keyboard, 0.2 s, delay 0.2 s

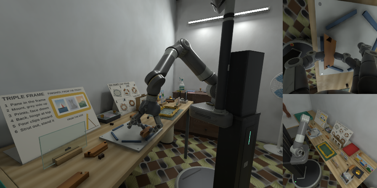R 30 312 692, -14 99 8, -85 -16 51, 25, tips 0 -27 158, 30 95 176, 0 21 161, -30 95 176. Base. Camera 361, 0 16 99, 100 0 0

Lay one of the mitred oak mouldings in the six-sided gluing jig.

> a1 f4 x24
